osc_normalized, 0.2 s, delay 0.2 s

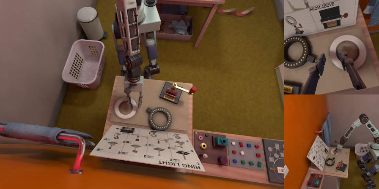R 586 -104 852, 44 -12 -89, -26 -97 0, 43. Base. Camera 831 -93 1648, -35 5 -94, 20 98 -2

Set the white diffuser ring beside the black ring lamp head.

[0.019, -0.013, -0.112, 0.003, -0.007, 0.006, 0.37, 0.000, 0.000, 0.000]
